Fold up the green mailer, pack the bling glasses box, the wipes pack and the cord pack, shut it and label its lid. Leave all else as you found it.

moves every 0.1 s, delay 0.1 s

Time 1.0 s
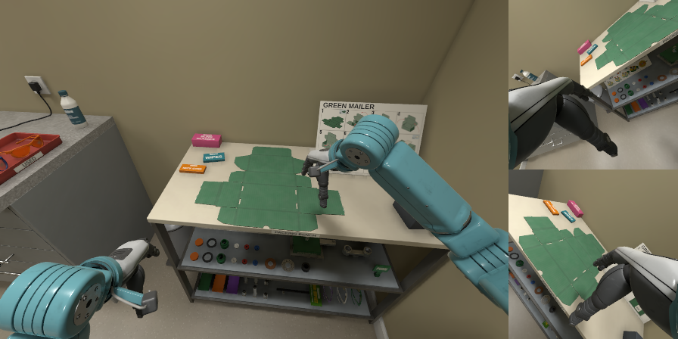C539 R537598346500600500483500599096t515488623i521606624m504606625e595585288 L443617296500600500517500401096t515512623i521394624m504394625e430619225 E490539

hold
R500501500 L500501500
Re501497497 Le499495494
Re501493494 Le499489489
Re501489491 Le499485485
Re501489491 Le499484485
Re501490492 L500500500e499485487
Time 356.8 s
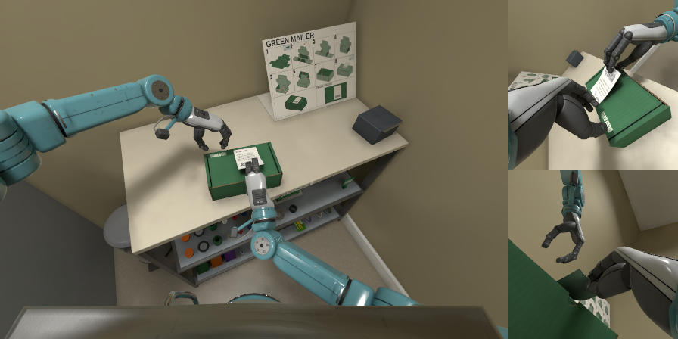C554 R497628339490534594491406533000t516543623i520553625m505553624e559612245 L471623356500600500404500473036t515478624i521428625m504428625e408558295 E500554

L545504510
L542506510e540502512
R499500500500499500500 L534513507
L524520505
L513521503500499500500
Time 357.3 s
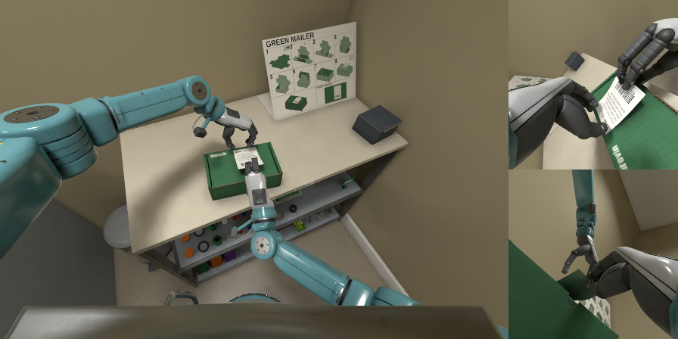C554 R496628339489534594491406533000t516542623i521553625m505553624e559612245 L490629360500600500404500473036t515478624i521428625m504428625e427561300 E500554

L506517502
R500500500 L502514501
L500513500
L499510499t499500500
L498508499m499498500
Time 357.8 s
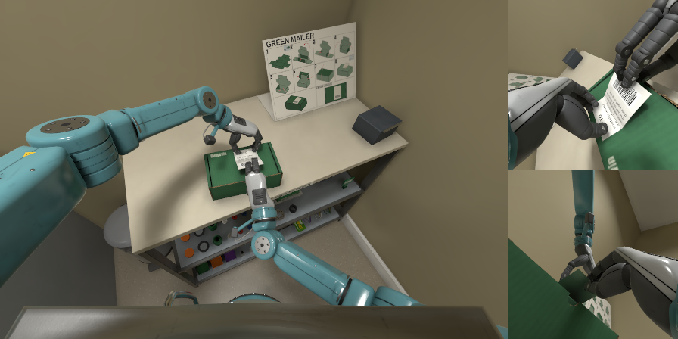C554 R496628340489534594491406533000t516542624i521553625m505553624e559612246 L492634361500600500404500472036t516479624i521428625m505429625e432564300 E500554

L498499499
L499490497m499498501
L502486490t499500501
L504491482
R500501500 L504504482m501501500e486497499
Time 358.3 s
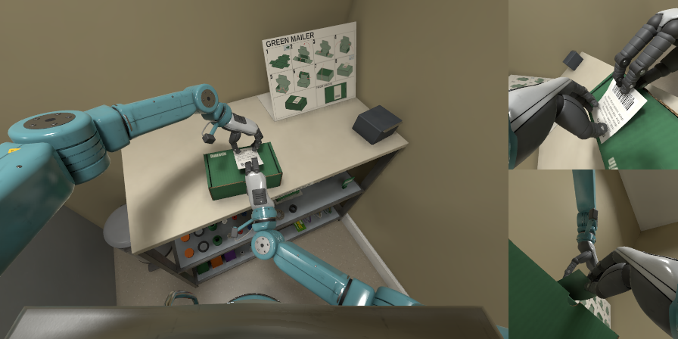C554 R496628339489534594491406533000t516542624i521553625m505554624e559612245 L492630357500600500404500472037t515479625i521428625m503427626e426562300 E500554

R500501502 L503514488
R499501503 L501517494
R499501503 L500516497t500500499
L499515498t501499499
Rt501510496i500495498m500496498 L499515498
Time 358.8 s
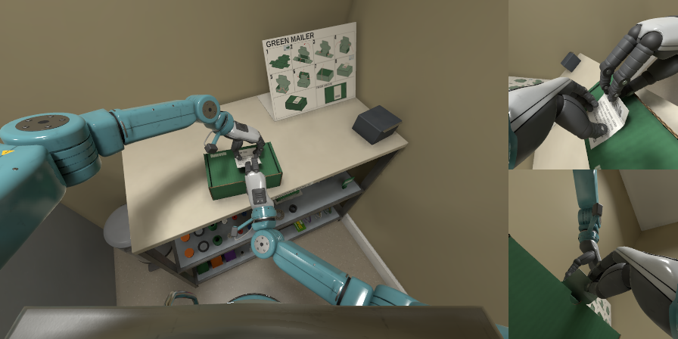C554 R496629341489534594491406533000t515541624i521553625m505554625e559612247 L494633355501600500404501471038t514481624i521429625m504428626e425563300 E500554

R500499501t501504499i500498499m500499499 Li500498501
Rt501500500i500501500m500501500 Lt501497500
Rt500500499i500502500m500502500 Lt501495500i500500501m500501500
Rt500501499i500503500m500502500 Lt501490499i499504499m500503499
Rt500502499i500503500m500503500 Lt502485498i499507499m500505499
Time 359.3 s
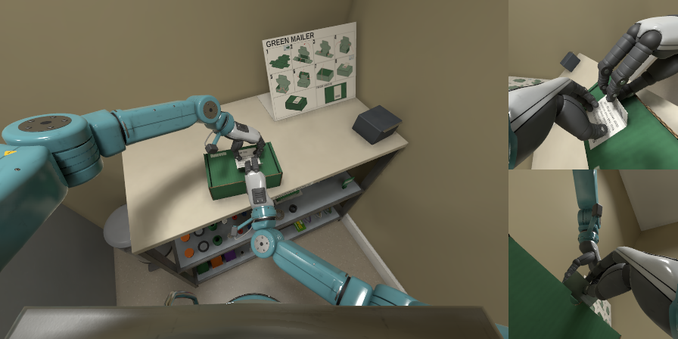C554 R496628341489533594491406533006t515534625i521554625m505556625e559612247 L494634354501600500404501472037t514481624i521430625m504428625e425563299 E500554

Rt500499499i500506500m500506500 Lt502487498m500504499
Rt500498498i500506500m500506500 L499512498t501490499i500502500m500501500
Rt500498499i500505501 Lt501493499i500498500m500499500
Rt500499499i500503501 Lt500496500i500496501m500498501
R501501500 Lt500499501i500495501m500497501
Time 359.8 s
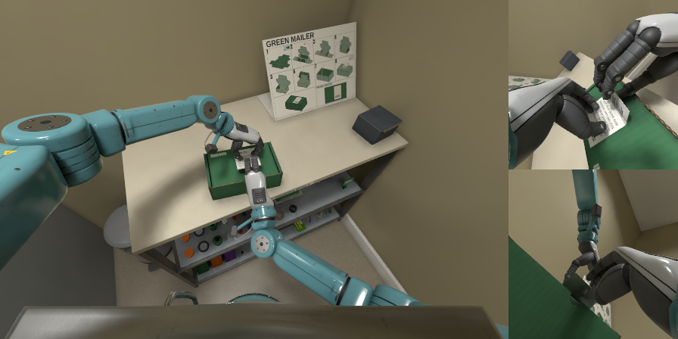C554 R496628340489533594491406533017t515530624i521562625m505562625e559612246 L493634354500600500404500472027t515475623i521435624m504432624e425563300 E500554

R502501496 Lt500500501
R503501492 Lt500501501i501495501
R503501490t500503499 Lt500502501m500497501
R503500488 Li500496501
R503500487t499507499
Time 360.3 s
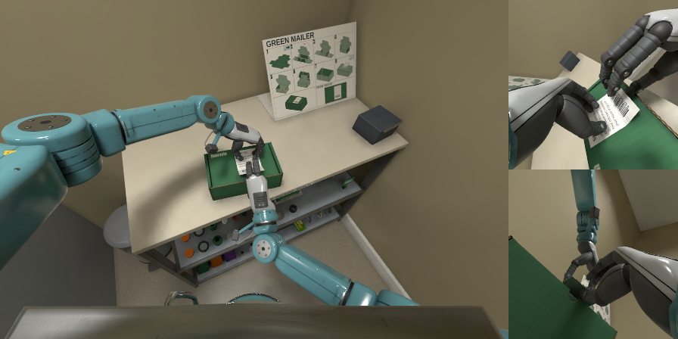C554 R497629337490534594491406533022t516526625i521562625m505562625e561613243 L494634354500600500404500472030t517475624i521431625m505430624e425563299 E500554

R502499487t499508498
R501499491t499510498 Lt497502500
Rt499511498
Rt498511497
Rt498510497
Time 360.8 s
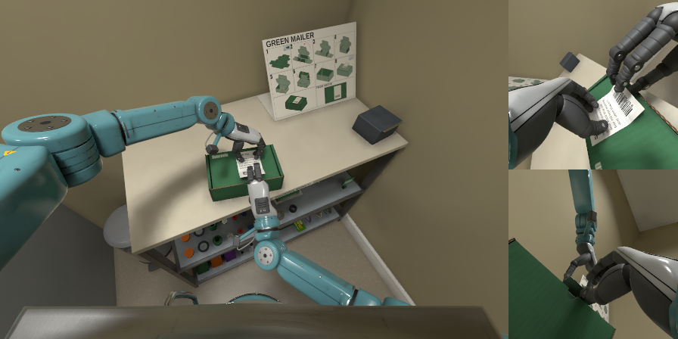C554 R498629334489533594491406532016t515531624i521562625m505562625e562613241 L494634354501600500404501472031t519476624i521431625m505429624e425563299 E500554

R501500497t499503499
R502501493t500497501e505500496 Li500498500
R505500487t501492502i500504500m499504501e509500491
R513494484t501491501i500506500m499506500e517500485
R522487485t501496501i500503500m500502500e526499483
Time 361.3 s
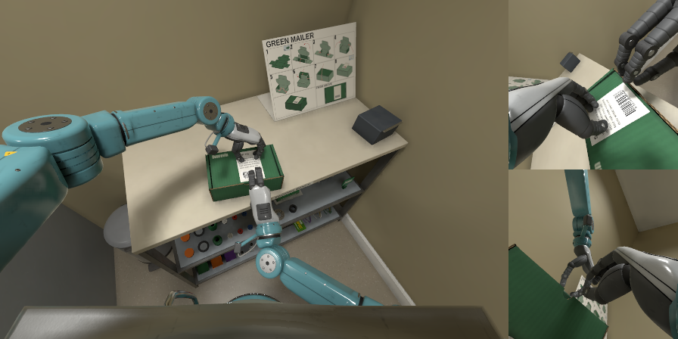C554 R501628328489534594491406533021t515529624i521565625m504566625e566614237 L494634354501600500404501472031t519475623i521430625m504429624e425563300 E500554

R533480490t500493500i500506500m500506500e534496483
R541477495t500497500i500502500m500502500e539493485
R545480504t500493500i500507500m500507500e540490492
R547484513t500498500i500501500m500501500e538487499
R549487518t500494500i500506500m500506500e536485502
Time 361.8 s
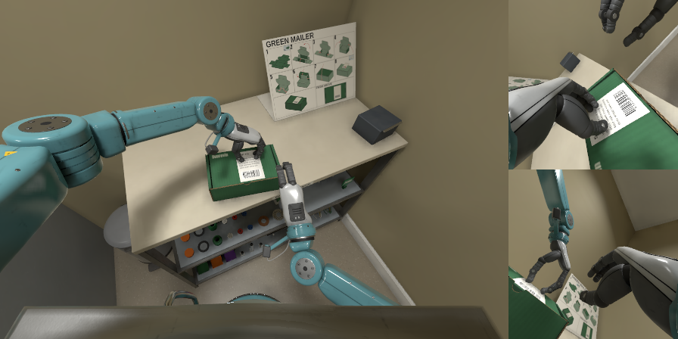C554 R522617327489534593491406533035t515522624i521572626m504572625e586609231 L494634354501600500404501472031t519475623i521430625m504429624e425563300 E500554

R546488517t500490500i500510500m500510500e533485503
R529493511t500486500i500513500m500513500e520490502
R510497505t500490500e507497501
Re500500501
hold
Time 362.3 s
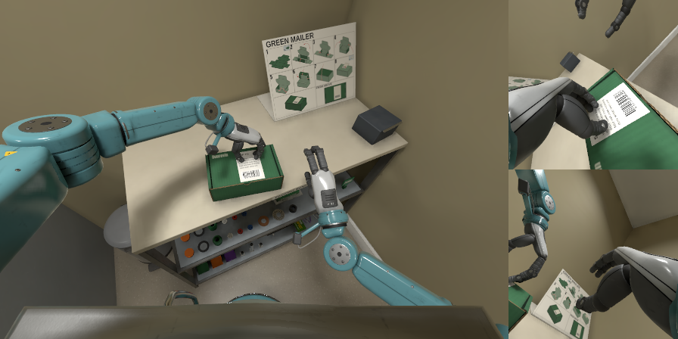C554 R534614331489534594491406533061t515509625i521585626m504585625e595605232 L494634354501600500404501472031t519475623i521430625m504429624e425563300 E500554

Rm500501500 L497510500500501501500
L499502495500502501500
L501494489
L504496480499503500500
L505503477500503500500t499502500i500499500
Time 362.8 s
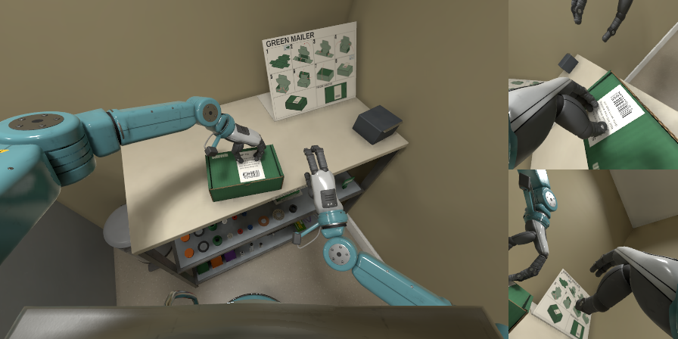C554 R534614331489534594491406533062t515508624i521585626m504585625e595605231 L495633349500600500403500474034t515477624i521429625m504428625e422562299 E500554

L503510484500502500500
R500501501 L501510494
L501501494
L502494488t500501501m500498501e493490501
L503496483
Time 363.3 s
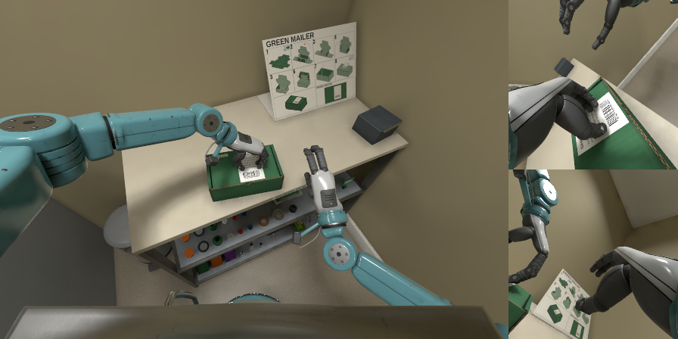C554 R534614331489534594491406533062t515508624i521585626m504585625e595605231 L496634343500600500403500476036t515479624i521428625m504428625e419561298 E500554

L504503481m500499500
L502511487
L501511496t500499500
L500510499
L499510499
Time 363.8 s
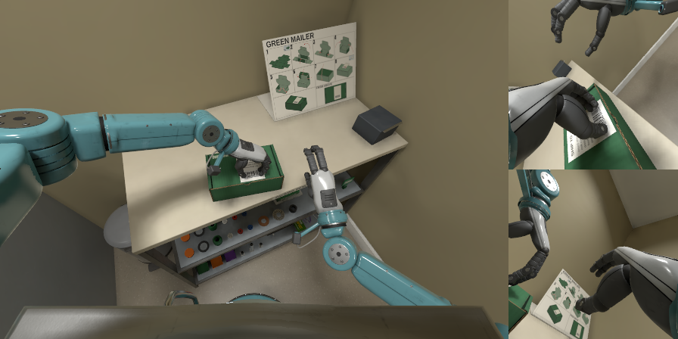C554 R534614331489533594491406533062t515508624i521585626m504585625e595605232 L497635338500600500403500476038t514481625i521428625m504428625e418560299 E500554

Lt501498500
Lt501497500
L498507499t501501500i500496501m500496501
L496494498t502507500i500490501m500489501
L492479497500498499500t502515499i500484500m500481500
L482464495500493499500t500516500i500484500m500482500e474473498
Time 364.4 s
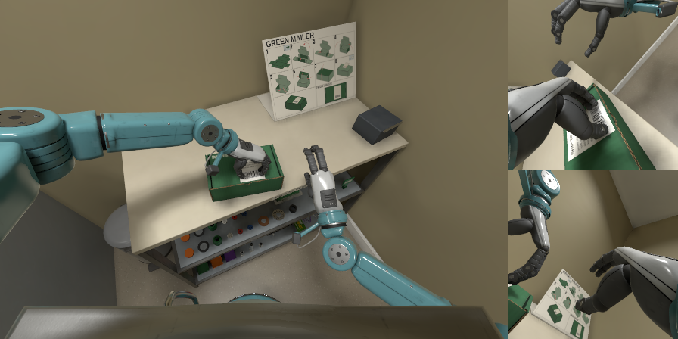C554 R534614331489534594491406533062t515508624i521585626m504585625e595605231 L496631337500600500403500475054t516487624i521418626m504417626e415558298 E500554

L470460490500489500500i500491500m500491500e463466492
L459468486500487500500t499505500m500498500e455473483
L452480483499487500500t500501500m500501500e452482475
L449487481499487500500e453488470
L449489480499488500500m500501500e455491465
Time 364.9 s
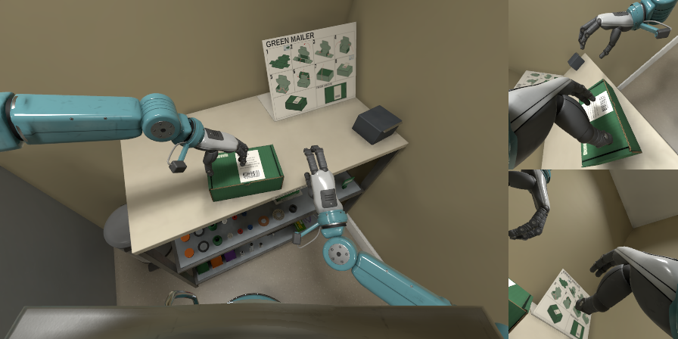C554 R534614331489534594491406533062t515508624i521585626m504585625e595605231 L474616330500600501411500454074t515497624i521409626m504408625e392545288 E500554

L449490480499488500500e458493461
L449490480499487500500e461493457
L448491480500487500500e464495452
L452491481500488500500e470493453
L470495488e483496470
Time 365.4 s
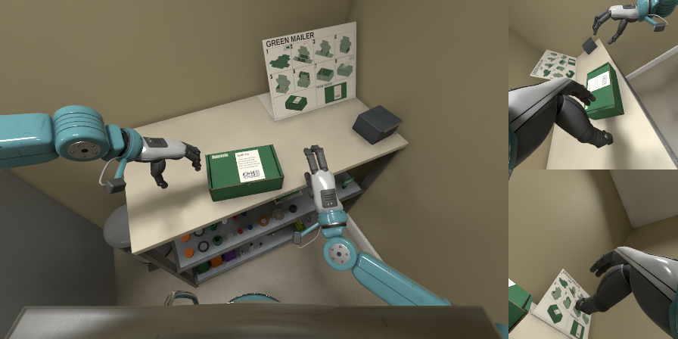C554 R534614331489534594491406533062t515508624i521585626m504585625e595605232 L448611319501600501424501435073t515497624i521409626m504409625e372542264 E500554

L489499496499498501500
hold
hold
hold
hold
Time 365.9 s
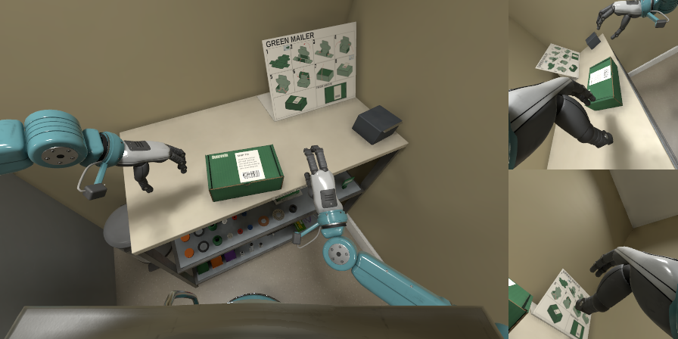C554 R534614331489534594491406533062t515508624i521585626m504585625e595605232 L445611318500600500425500433073t515497624i521409626m504409625e371542262 E500554

hold
hold
hold
hold
hold
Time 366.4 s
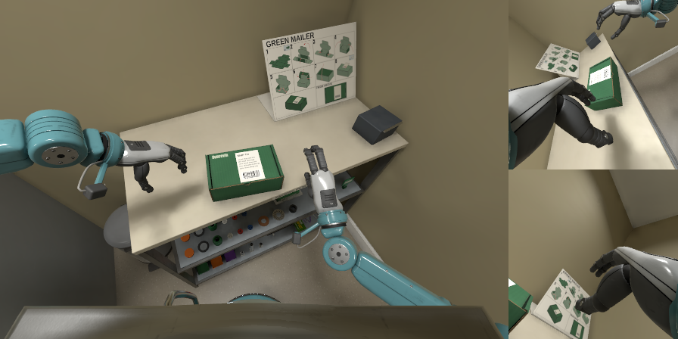C554 R534614331489534594491406533062t515508624i521585626m504585625e595605232 L445611318500600500425500433073t515497624i521409626m504409625e371542262 E500554

hold
hold
hold
hold
hold
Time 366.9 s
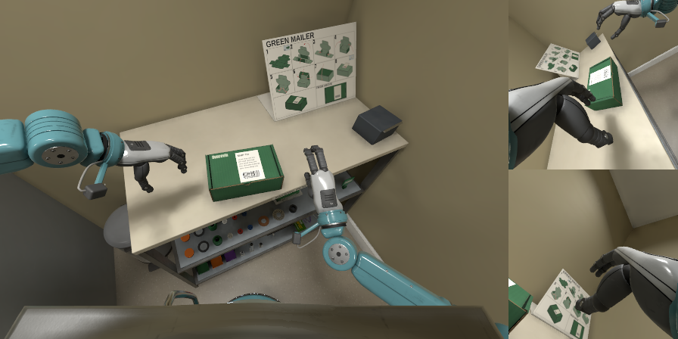C554 R534614331489534594491406533062t515508624i521585626m504585625e595605231 L445611318500600500425500434073t515497624i521409626m504409625e371542262 E500554

done
